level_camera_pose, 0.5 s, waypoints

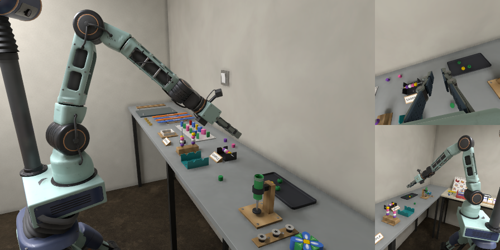R 175 323 936, 73 64 25, 32 0 -95, 27. Base. Camera 516, -1 30 96, 100 3 0
R544581484573564525532500405027 B500500500

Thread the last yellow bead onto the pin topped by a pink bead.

R563598466573566481475500403027
